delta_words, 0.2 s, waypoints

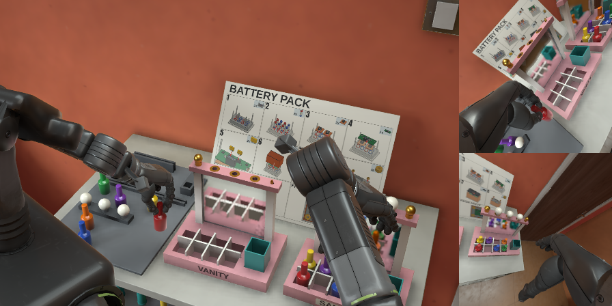R 202 696 711, 0 100 -1, 85 0 53, 96, tips 15 -12 123, 21 106 124, 4 106 125, -13 107 122, -28 104 102. L -168 893 999, 0 100 0, -75 0 -66, 6, tips 15 -37 124, 24 -57 126, 6 -59 125, -10 -43 56, -22 -42 51. Camera 1039, 0 59 80, 100 1 0

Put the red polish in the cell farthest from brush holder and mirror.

R right 0 tipaway 0 L right 42 down 10 near 15 cw 2 close 6t501488496i499507498m500506498r500500500l500500500
